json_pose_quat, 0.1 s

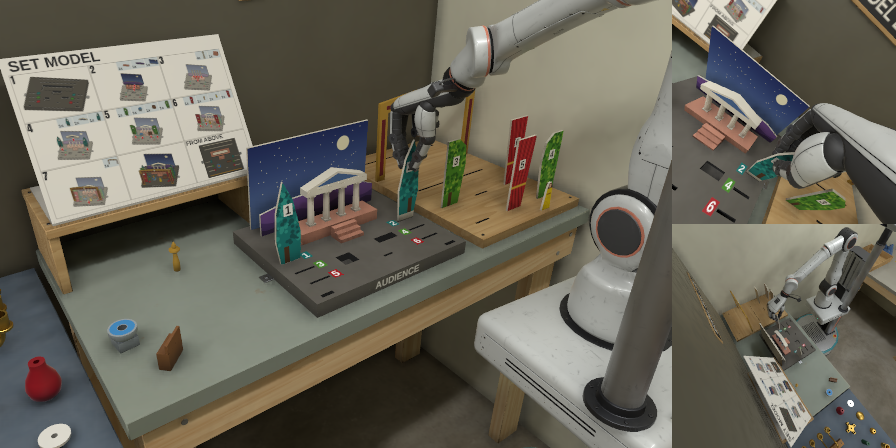R 557 48 970, 5 0 -100, 98 17 5, 0, tips 21 55 176, 33 77 178, 8 75 178, -14 61 79, -31 60 72. Base. Camera -344 761 1436, 76 -44 -48, -50 -86 1
{"arm": {"position": [0.557, 0.048, 0.970], "rotation": [0.016, 0.645, 0.764, 0.017], "gripper": 0.000, "thumb": [0.021, 0.055, 0.176], "index": [0.033, 0.077, 0.178], "middle": [0.008, 0.075, 0.178], "ring": [-0.014, 0.061, 0.079], "little": [-0.031, 0.060, 0.072]}, "base": [0.000, 0.000, 0.000]}

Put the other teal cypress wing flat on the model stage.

{"arm": {"position": [0.557, 0.048, 0.968], "thumb": [0.022, 0.070, 0.171], "index": [0.032, 0.070, 0.175], "middle": [0.008, 0.067, 0.174], "ring": [-0.014, 0.062, 0.079], "little": [-0.030, 0.059, 0.072]}}
